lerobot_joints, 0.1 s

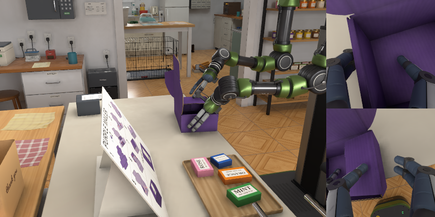R joints -1 -7 110 43 -59 85, 566 -157 91, 62 -4 -78, -24 -96 -14, 54, tips 0 -35 146, 12 36 147, -12 35 147. L joints -8 13 80 43 -77 49, 637 56 26, 60 -17 -78, -46 -88 -16, 69, tips 0 44 146, 12 -42 146, -12 -43 147. Torso joints 612. Base. Camera 1018 1158 545, -20 -91 -36, -98 22 -1
{"right_j1.pos": -0.7, "right_j2.pos": -7.4, "right_j3.pos": 109.9, "right_j4.pos": 42.6, "right_j5.pos": -59.3, "right_j6.pos": 85.2, "right_grip.pos": 43, "right_thumb_x.pos": 0.0, "right_thumb_y.pos": -35.5, "right_thumb_z.pos": 145.7, "right_index_x.pos": 11.5, "right_index_y.pos": 36.0, "right_index_z.pos": 147.0, "right_middle_x.pos": -11.5, "right_middle_y.pos": 35.2, "right_middle_z.pos": 146.6, "left_j1.pos": -8.0, "left_j2.pos": 12.6, "left_j3.pos": 79.5, "left_j4.pos": 43.1, "left_j5.pos": -76.6, "left_j6.pos": 49.4, "left_grip.pos": 55, "left_thumb_x.pos": 0.0, "left_thumb_y.pos": 43.8, "left_thumb_z.pos": 145.5, "left_index_x.pos": 11.5, "left_index_y.pos": -42.5, "left_index_z.pos": 146.3, "left_middle_x.pos": -11.5, "left_middle_y.pos": -42.7, "left_middle_z.pos": 146.5, "t1.pos": 612.0, "forward.pos": 0.0, "left.pos": 0.0, "turn_left.pos": 0.0}

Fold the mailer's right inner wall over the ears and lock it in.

{"right_j1.pos": -1.1, "right_j2.pos": -7.2, "right_j3.pos": 109.0, "right_j4.pos": 42.1, "right_j5.pos": -58.2, "right_j6.pos": 86.1, "right_grip.pos": 45, "right_thumb_x.pos": 0.0, "right_thumb_y.pos": -38.2, "right_thumb_z.pos": 145.3, "right_index_x.pos": 11.5, "right_index_y.pos": 36.2, "right_index_z.pos": 147.2, "right_middle_x.pos": -11.5, "right_middle_y.pos": 35.6, "right_middle_z.pos": 146.5, "left_j1.pos": -8.6, "left_j2.pos": 12.6, "left_j3.pos": 78.1, "left_j4.pos": 41.0, "left_j5.pos": -75.2, "left_j6.pos": 49.3, "left_grip.pos": 56, "left_thumb_x.pos": 0.0, "left_thumb_y.pos": 44.6, "left_thumb_z.pos": 146.5, "left_index_x.pos": 11.5, "left_index_y.pos": -42.8, "left_index_z.pos": 146.3, "left_middle_x.pos": -11.5, "left_middle_y.pos": -43.1, "left_middle_z.pos": 146.5, "t1.pos": 611.0, "forward.pos": -0.1, "left.pos": 0.0, "turn_left.pos": 0.0}
